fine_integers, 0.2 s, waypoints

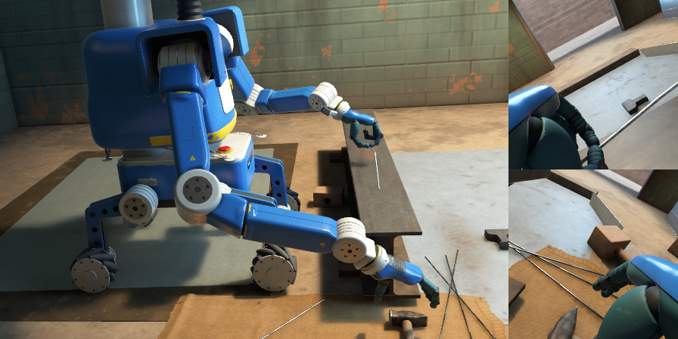R 551 -391 84, 9 29 -95, 99 -14 5, 96, tips 15 -12 123, 21 104 125, 4 106 125. L 533 178 251, 20 -29 -94, -98 -3 -20, 0, tips 18 -38 106, 19 -51 108, 6 -45 63. Base. Camera 379 -1467 784, -12 94 -33, 99 10 -8
55127,-39058,8414,-22262,-19439,-3863,9600,1526,-1232,12294,2079,10404,12478,402,10623,12522,53261,17808,25129,21405,-21459,5459,0,1770,-3841,10584,1917,-5146,10797,640,-4467,6321,0,0,0

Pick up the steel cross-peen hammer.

55584,-37887,4922,-22172,-19352,-3988,9600,1504,-1243,12330,2092,10608,12458,414,10553,12537,53264,17805,25103,21408,-21469,5449,0,1874,-4782,10055,2115,-4265,10228,635,-4469,6312,-18,6,-2
